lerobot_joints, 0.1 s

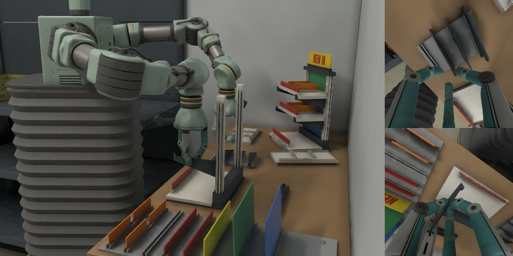R joints 77 61 -89 125 -134 105 141, 387 -293 891, -1 -3 -100, 34 94 -3, 0, tips 0 -9 147, 6 5 146, -5 5 145. L joints 98 10 -123 86 -98 69 32, 515 35 858, 0 0 -100, 94 -35 0, 32, tips 0 24 147, 21 -12 146, -22 -13 146. Torso joints 378. Base. Camera 394 -1348 1260, 0 97 -25, 100 0 0
{"right_j1.pos": 77.1, "right_j2.pos": 61.0, "right_j3.pos": -88.7, "right_j4.pos": 124.6, "right_j5.pos": -134.3, "right_j6.pos": 105.3, "right_j7.pos": 140.9, "right_grip.pos": 0, "right_thumb_x.pos": 0.0, "right_thumb_y.pos": -9.2, "right_thumb_z.pos": 146.6, "right_index_x.pos": 5.6, "right_index_y.pos": 4.7, "right_index_z.pos": 146.1, "right_middle_x.pos": -5.2, "right_middle_y.pos": 4.7, "right_middle_z.pos": 145.4, "left_j1.pos": 97.5, "left_j2.pos": 9.9, "left_j3.pos": -123.2, "left_j4.pos": 86.1, "left_j5.pos": -98.4, "left_j6.pos": 69.1, "left_j7.pos": 31.6, "left_grip.pos": 23, "left_thumb_x.pos": 0.0, "left_thumb_y.pos": 23.6, "left_thumb_z.pos": 146.6, "left_index_x.pos": 20.7, "left_index_y.pos": -11.9, "left_index_z.pos": 146.3, "left_middle_x.pos": -21.6, "left_middle_y.pos": -12.8, "left_middle_z.pos": 146.3, "t1.pos": 378.4, "forward.pos": 0.0, "left.pos": 0.0, "turn_left.pos": 0.0}

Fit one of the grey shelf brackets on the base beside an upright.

{"right_j1.pos": 77.0, "right_j2.pos": 60.9, "right_j3.pos": -88.8, "right_j4.pos": 124.5, "right_j5.pos": -134.3, "right_j6.pos": 105.2, "right_j7.pos": 140.8, "right_grip.pos": 2, "right_thumb_x.pos": 0.0, "right_thumb_y.pos": -11.9, "right_thumb_z.pos": 146.6, "right_index_x.pos": 7.1, "right_index_y.pos": 5.7, "right_index_z.pos": 146.1, "right_middle_x.pos": -6.8, "right_middle_y.pos": 5.7, "right_middle_z.pos": 145.5, "left_j1.pos": 94.8, "left_j2.pos": 9.3, "left_j3.pos": -123.9, "left_j4.pos": 84.4, "left_j5.pos": -99.7, "left_j6.pos": 67.4, "left_j7.pos": 32.3, "left_grip.pos": 18, "left_thumb_x.pos": 0.0, "left_thumb_y.pos": 18.7, "left_thumb_z.pos": 146.5, "left_index_x.pos": 16.9, "left_index_y.pos": -10.0, "left_index_z.pos": 146.2, "left_middle_x.pos": -18.1, "left_middle_y.pos": -10.8, "left_middle_z.pos": 146.3, "t1.pos": 378.4, "forward.pos": 0.0, "left.pos": 0.1, "turn_left.pos": 0.0}
